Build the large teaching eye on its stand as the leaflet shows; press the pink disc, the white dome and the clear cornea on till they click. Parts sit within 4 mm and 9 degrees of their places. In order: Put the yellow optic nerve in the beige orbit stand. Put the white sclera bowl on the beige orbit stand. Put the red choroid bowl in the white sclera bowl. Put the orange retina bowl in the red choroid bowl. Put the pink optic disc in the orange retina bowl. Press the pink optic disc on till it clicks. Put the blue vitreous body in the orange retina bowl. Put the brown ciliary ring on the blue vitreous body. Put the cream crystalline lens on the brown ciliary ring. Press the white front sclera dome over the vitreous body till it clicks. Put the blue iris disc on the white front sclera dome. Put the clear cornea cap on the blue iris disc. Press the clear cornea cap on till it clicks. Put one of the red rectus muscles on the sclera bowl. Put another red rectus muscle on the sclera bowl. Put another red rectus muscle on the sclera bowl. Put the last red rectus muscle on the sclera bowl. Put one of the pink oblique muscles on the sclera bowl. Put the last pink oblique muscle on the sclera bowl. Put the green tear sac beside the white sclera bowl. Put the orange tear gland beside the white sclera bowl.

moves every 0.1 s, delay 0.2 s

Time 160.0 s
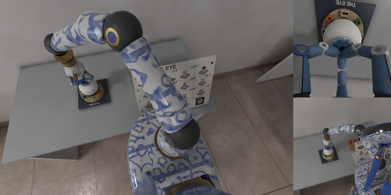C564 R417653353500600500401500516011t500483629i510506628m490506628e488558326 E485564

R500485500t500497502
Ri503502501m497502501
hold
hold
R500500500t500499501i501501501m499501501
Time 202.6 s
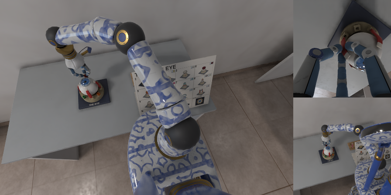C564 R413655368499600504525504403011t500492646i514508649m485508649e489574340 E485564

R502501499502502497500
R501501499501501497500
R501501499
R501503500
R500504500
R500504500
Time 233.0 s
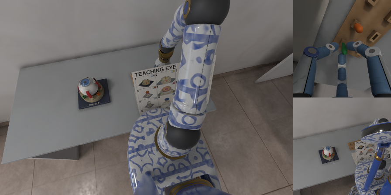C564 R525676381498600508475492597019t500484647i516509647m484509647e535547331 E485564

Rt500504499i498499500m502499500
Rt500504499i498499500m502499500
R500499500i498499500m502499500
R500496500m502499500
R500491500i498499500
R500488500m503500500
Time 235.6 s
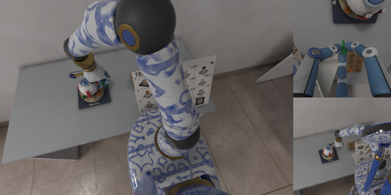C564 R443644341504600508527491596011t500490647i514507648m488507648e500536303 E485564

R442506472500510501500
R443507494500511500500
R448509516500511500500
R470520527500507501500
R493531526501503501500
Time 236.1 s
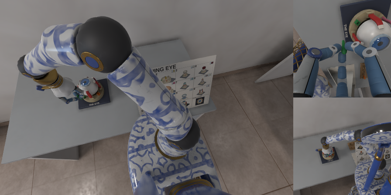C564 R414646326506600507544491589011t500490647i514507648m488507648e480547302 E485564

R507532522
R509527517
R505516510
hold
R501500500
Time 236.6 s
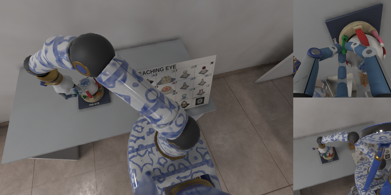C564 R408659337507600507551490586011t500490647i514507648m488507648e472559308 E485564

hold
hold
hold
R501502501500501501500
R502503502
R502503502
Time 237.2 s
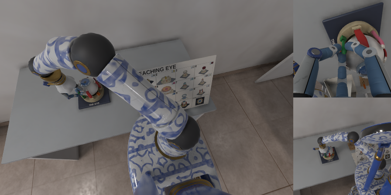C564 R409661338506600507551490586011t500490647i514507648m488507648e472559309 E485564

hold
R500502500
R500503500
R500505500
R501505500
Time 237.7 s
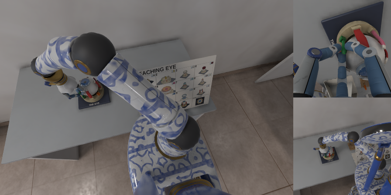C564 R409662339505600507551491585011t500490647i514507648m488507648e472559309 E485564

R501506500
R500505500
R500504500
R500502500
hold
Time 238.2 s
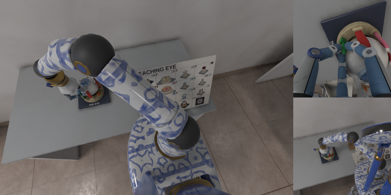C564 R409665339505600507551491585011t500490647i514507648m488507648e471560309 E485564

hold
hold
Ri499500500m501500500
Rt500499500i501500500m499500500
Rt500498500i501501500m499501500
Rt500497500i502501500m498502500
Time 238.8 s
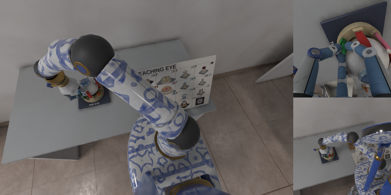C564 R409665338505600507551491585011t500490647i514507648m488507648e471560310 E485564

Rt500497500i503502500m497502500
Rt500494500i504503499m495504499
Rt500494500m494504499
Rt500495500i501501499
Ri500501499m498502499
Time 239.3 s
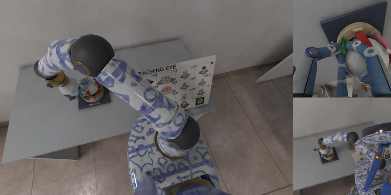C564 R409665339505600507551491585017t500486647i517509648m485508648e471560310 E485564

hold
R501500500
R500500499m499502501
hold
R499499498
R497493495m499501501
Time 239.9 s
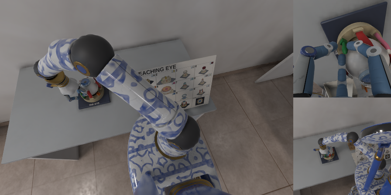C564 R409666338505600507551491585023t500481647i517510647m483510646e471560309 E485564

R495484491
R493470488m501499500
R495458489e510485494
R505452498499498500500
R517452511499496500500
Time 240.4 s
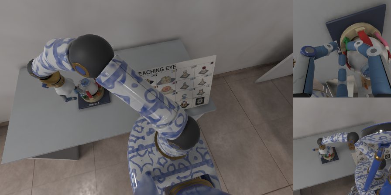C564 R407659335505600508551491585024t500481647i517510647m482511647e472558307 E485564

R532460523499493500500
R544471531499490500500
R550482535499488500500
R552490536499488499500
R554496536500488499500
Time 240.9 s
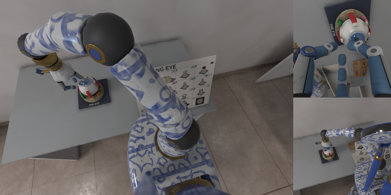C564 R418638342503600507543492590023t500481647i517510647m483510647e486546307 E485564

R555500535500488500500
R556504532500487500500
R557508529500487500500
R558513526500488500500
R558517523500488500500
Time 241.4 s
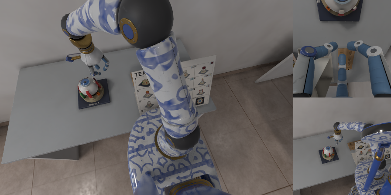C564 R446636360501600508522492597023t500481647i517510647m483510647e503538310 E485564

R558521519500488499500
R558524516500488499500
R557527513500488500500
R556529511500489500500
R556530511500489500500
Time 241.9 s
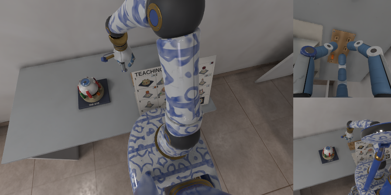C564 R477646371500600508500492600023t500481647i517510647m483510647e515535312 E485564

R554532510500489500500
R549534509501490500500e523511522
R541535507501492499500
R527529505501495499500
R513522503
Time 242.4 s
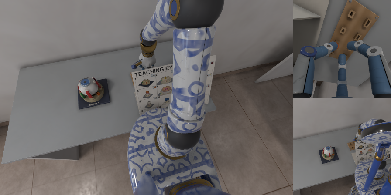C564 R505662377497600508480492598023t500481647i517510647m483510647e527539321 E485564

R505512501500499500500
R501504500
hold
hold
R499504500t500497500i502501500m498501500
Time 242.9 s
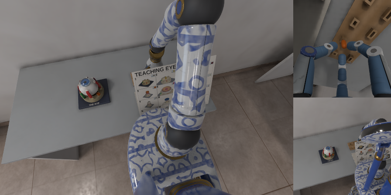C564 R512672378497600508475492597023t500481647i517510647m483510647e530544328 E485564

R499509500501500499500
R499511500
R500510500
R500506500
R500502500
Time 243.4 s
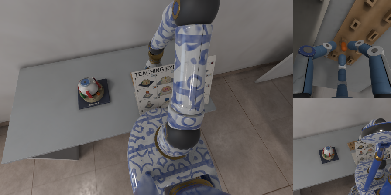C564 R512675378498600509475491596027t500478647i519511647m482511647e529545329 E485564

hold
hold
Rt500502501i498499501m502499501
hold
hold
Rt500503500i498499500m502499500
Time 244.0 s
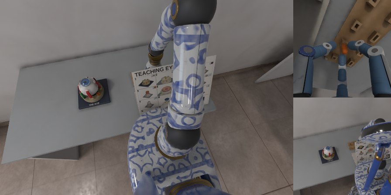C564 R512677378498600509475491596027t500479647i519511647m482511647e528546330 E485564

Rt500503500i498499500m502499500
Ri498499500m502499500
Rt500503500i498499500m502499500
Rt500503500i498499500m502499500
Ri498499500m502499500
Rt500503500i498499500m502499500
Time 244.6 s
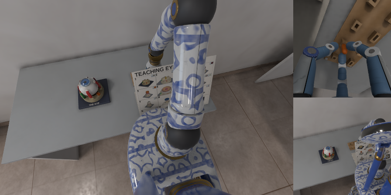C564 R512677378498600509475491596019t500483647i515509648m485509648e528546330 E485564

Rt500504500i498499500m502499500
Ri498499500m502499500
R500499500t500504499
R500496500i498499500m502498500
R500492500
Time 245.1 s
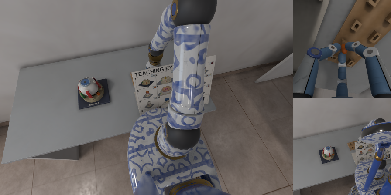C564 R512677378498600509475491596013t500488647i514508648m487508648e528546330 E485564

R500488500i498499500
R498486500
R491482501499498500500m503500500
R481479502499496500500
R464480504500492500500
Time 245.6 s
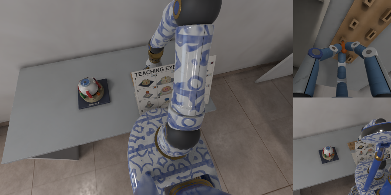C564 R511671378498600509475491596010t500490647i513507649m487506648e529544328 E485564

R450483505500489500500
R442486506500486500500
R439487505500485500500
R439487500500485500500
R439487492500485500500
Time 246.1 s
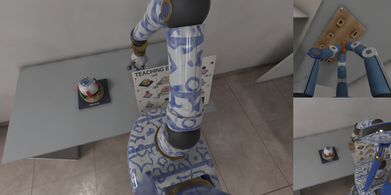C564 R489662380497600508458492590010t500490647i514507649m487507649e522542325 E485564

R443487482500484501500
R447486473500484501500
R454486463500484500500
R460487455500484500500
R466487449500485501500e494491482
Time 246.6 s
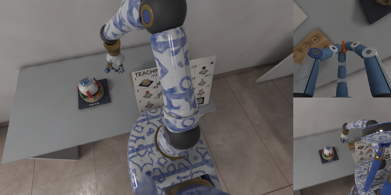C564 R459655372495600507434492575010t500490647i514507649m487507649e511544324 E485564

R469488447499486501500
R471491447499486501500
R471498451500487500500
R475513472500492500500
R479527496
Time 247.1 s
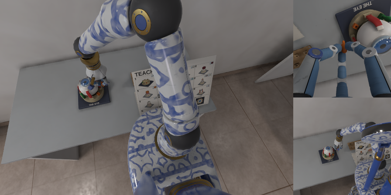C564 R442649346493600505417491555010t500490647i514507649m487507649e506539315 E485564

R483531509
R488525508
R494514504
R498505502
hold
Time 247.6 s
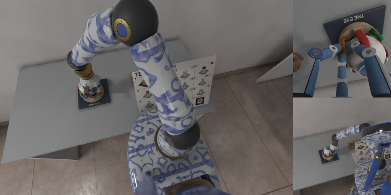C564 R432661343493600505415492551010t500490647i514507649m487507649e496546319 E485564

hold
R500500501500498501500
R500500502
R500500502500498501500
hold
R500502500
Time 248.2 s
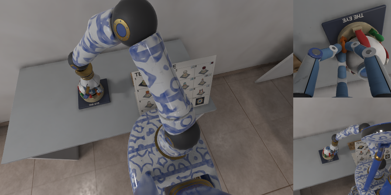C564 R432662344492600505414491550010t500490647i514507649m487507649e496547320 E485564

R500503500
R500505500
R500505500
R500506500
R500505500
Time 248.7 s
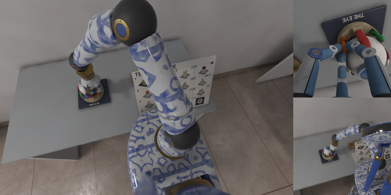C564 R432663344491600505413490549010t500490647i514507649m487507649e495548320 E485564

R500504500
hold
hold
hold
Ri499500500m501500500
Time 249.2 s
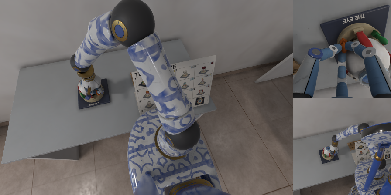C564 R432665344491600505413490549010t500490647i514507649m487507649e494549321 E485564

Ri499500500m501500500
Rt500499500i501500500m499501500
Rt500498500i502501500m498501500
Rt500497500
Rt500496500i503502500m497502500
Rt500492500i505503499m494504499
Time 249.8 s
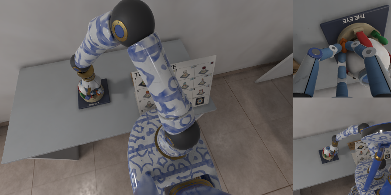C564 R432665344491600505413490549012t500490647i515507649m486507649e494549321 E485564

Ri503502498m496503498
Ri501501498m498502498
R500500500i499500499
Rm500501499
hold
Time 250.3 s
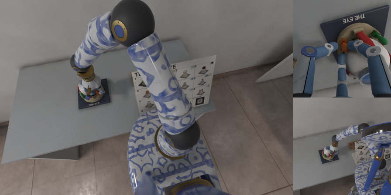C564 R432665344491600505413490549023t500481647i518509647m483509647e494549321 E485564

hold
R501500500
R501500499
R502500499
R504496498
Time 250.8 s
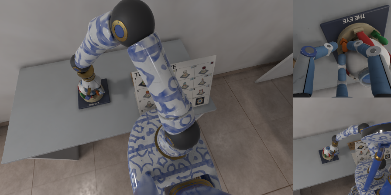C564 R432665344491600505413490549023t500481647i517509647m483509646e494549321 E485564

R507490496
R511479496
R514466498499500500500m500500501
R519459509499500499500
R524460527498500498500
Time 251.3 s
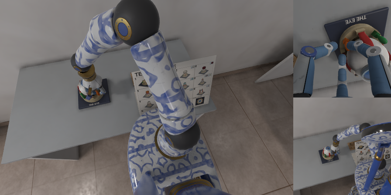C564 R435661343491599505413490549023t500481647i517509647m483510646e498545319 E485564

R528464542498501496500m500499500
R530468550498501496500
R530470550498500496500
R529471549498500496500
R524476541498500497500
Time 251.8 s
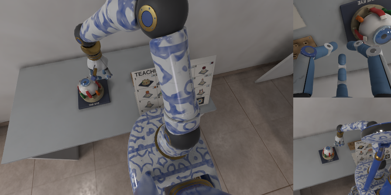C564 R447642357495600503413494550023t500481647i517509647m483510647e510539317 E485564

R517483530499500498500
R511490518500500498500
hold
hold
hold
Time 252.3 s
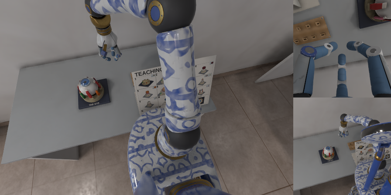C564 R458631376499600500413499549023t500481647i517510647m483510647e514542322 E485564

Rt500495500i504503500m496503500
Rt500489500i509506500m491506500
Rt500484500i513508500m487508500
Rt500482500i516509500m484509500
Rt500482500i517509500m484509500
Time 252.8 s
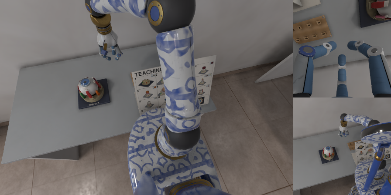C564 R459631376500600500413500550031t500476647i520512647m480512647e514542322 E485564

Rt500482500i517510500m483510500
Rt500482500i517510500m483510500
Rt500482500i517510500m483510500
Rt500482499i516510499m483510499
Rt500482500i516509499m484509499
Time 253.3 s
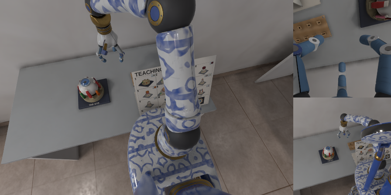C564 R459631376500600500413500550086t500448647i544525647m456525647e514542322 E485564

Rt500482500i516509499m484509499
Rt500485500i513507500m488507500
hold
Rt500497500
Rt500501500
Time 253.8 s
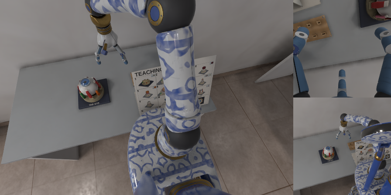C564 R459631376500600500413500550142t500420647i569539647m432539647e514542322 E485564

hold
hold
hold
hold
hold
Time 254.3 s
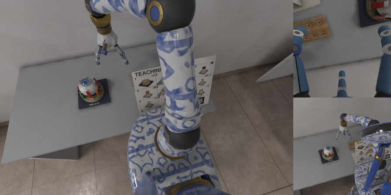C564 R459631376500600500413500550142t500418647i571541647m429541647e514542322 E485564

hold
hold
hold
hold
hold
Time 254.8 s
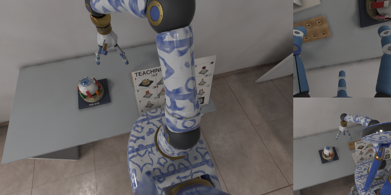C564 R459631376500600500413500550142t500418647i571541647m429541647e514542322 E485564

done
